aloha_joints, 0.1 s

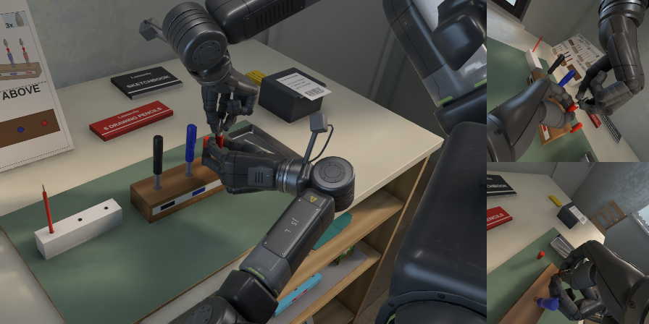R joints 140 15 -128 96 113 -99 155, 484 -169 934, 1 0 -100, -7 -100 0, 3, tips 16 38 124, 24 54 125, 6 56 125, -10 40 63, -21 39 56. L joints 54 -14 -80 97 -42 -107 153, 478 -166 893, 85 -49 -21, -50 -87 0, 9, tips 14 -35 124, 23 -58 125, 6 -59 125, -11 -43 56, -22 -42 51. Torso joints 174. Base. Camera 136 432 1376, 35 -72 -60, -85 -51 12
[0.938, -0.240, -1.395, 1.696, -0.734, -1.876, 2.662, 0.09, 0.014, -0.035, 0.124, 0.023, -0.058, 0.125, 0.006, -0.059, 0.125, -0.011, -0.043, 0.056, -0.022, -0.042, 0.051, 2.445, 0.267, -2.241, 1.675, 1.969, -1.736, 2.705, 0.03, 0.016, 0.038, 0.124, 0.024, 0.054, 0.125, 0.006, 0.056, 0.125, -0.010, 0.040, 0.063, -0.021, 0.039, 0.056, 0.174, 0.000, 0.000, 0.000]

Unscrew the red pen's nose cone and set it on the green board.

[0.939, -0.239, -1.396, 1.696, -0.735, -1.875, 2.663, 0.00, 0.016, -0.054, 0.117, 0.022, -0.048, 0.122, 0.006, -0.051, 0.122, -0.010, -0.043, 0.056, -0.021, -0.041, 0.052, 2.450, 0.269, -2.239, 1.674, 1.971, -1.740, 2.701, 0.00, 0.016, 0.045, 0.122, 0.023, 0.051, 0.124, 0.006, 0.052, 0.124, -0.010, 0.040, 0.060, -0.021, 0.039, 0.054, 0.174, 0.000, 0.000, -0.001]
